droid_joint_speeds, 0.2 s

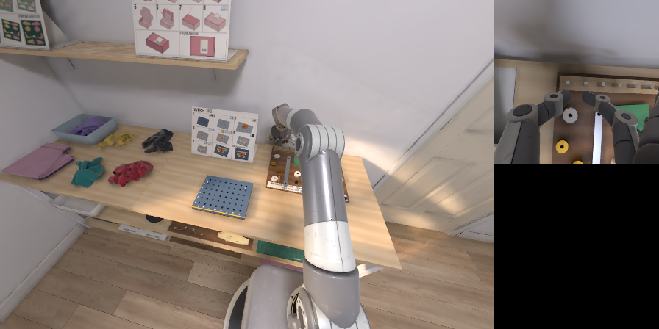R joints -11 52 5 62 -33 50 101, 866 143 109, 44 -7 -90, -1 -100 7, 17, tips 0 -21 176, 30 125 157, 0 19 178, -30 125 157. Torso joints 648. Base. Camera 18 174 758, 67 15 -72, 21 -98 0

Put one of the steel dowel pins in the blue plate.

[-0.38, 0.57, -0.41, -0.85, -0.11, 0.49, 0.69, 0.89, 0.000, 0.000, 0.000, 0.000, 0.000, 0.000, 0.000, 0.000, 0.000, 0.000, 0.000, 0.000, 0.000, 0.000, 0.000, 0.00]
